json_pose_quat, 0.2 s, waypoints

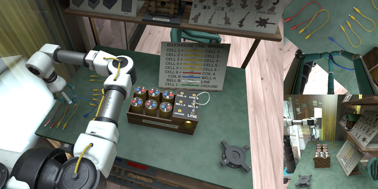R 436 102 187, 6 -16 -99, 27 -95 17, 8, tips 0 -11 198, 9 1 199, -9 6 200. Base. Camera -65 -389 992, 60 14 -78, 19 -98 -3
{"arm": {"position": [0.436, 0.102, 0.187], "rotation": [0.084, 0.987, 0.139, 0.018], "gripper": 0.008, "thumb": [0.000, -0.011, 0.198], "index": [0.009, 0.001, 0.199], "middle": [-0.009, 0.006, 0.200]}, "base": [0.000, 0.000, 0.000]}

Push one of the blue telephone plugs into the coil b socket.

{"arm": {"position": [0.449, 0.089, 0.281], "rotation": [0.037, 0.991, 0.124, 0.038], "gripper": 0.000, "thumb": [0.000, -0.009, 0.197], "index": [-0.001, 0.001, 0.196], "middle": [0.003, 0.001, 0.196]}}
